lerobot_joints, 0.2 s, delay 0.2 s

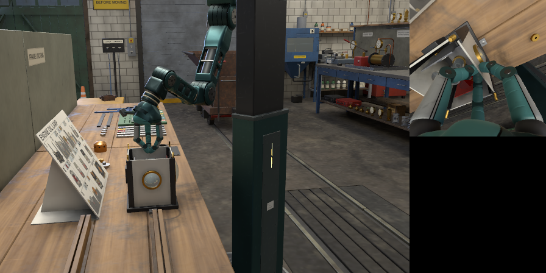R joints -105 27 89 -15 -80 -161, -18 486 160, 2 -2 -100, -12 -99 2, 0, tips 0 -5 150, 9 5 152, -5 3 150. Torso joints 786. Base. Camera -1067 1308 517, 67 -70 -23, -72 -69 -1
{"j1.pos": -104.7, "j2.pos": 26.5, "j3.pos": 89.1, "j4.pos": -14.7, "j5.pos": -79.6, "j6.pos": -160.7, "grip.pos": 0, "thumb_x.pos": 0.0, "thumb_y.pos": -5.4, "thumb_z.pos": 149.8, "index_x.pos": 8.9, "index_y.pos": 5.1, "index_z.pos": 151.6, "middle_x.pos": -5.4, "middle_y.pos": 3.1, "middle_z.pos": 150.5, "t1.pos": 786.0, "forward.pos": 0.0, "left.pos": 0.0, "turn_left.pos": 0.0}

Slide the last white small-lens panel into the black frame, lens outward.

{"j1.pos": -104.7, "j2.pos": 26.3, "j3.pos": 89.4, "j4.pos": -14.6, "j5.pos": -79.4, "j6.pos": -160.8, "grip.pos": 2, "thumb_x.pos": 0.0, "thumb_y.pos": -14.2, "thumb_z.pos": 151.9, "index_x.pos": 11.5, "index_y.pos": 6.2, "index_z.pos": 151.2, "middle_x.pos": -11.0, "middle_y.pos": 6.2, "middle_z.pos": 151.0, "t1.pos": 786.0, "forward.pos": 0.0, "left.pos": 0.0, "turn_left.pos": 0.0}
